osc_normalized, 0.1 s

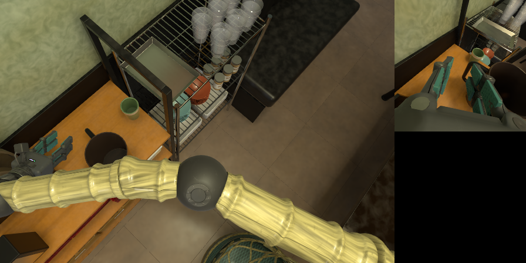R 971 86 111, 33 -72 -61, -92 -40 -2, 38. Camera 555 0 938, 16 -26 -95, -74 -67 6

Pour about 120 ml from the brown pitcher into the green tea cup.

[-0.012, -0.033, -0.092, -0.042, -0.006, -0.055, 0.31]
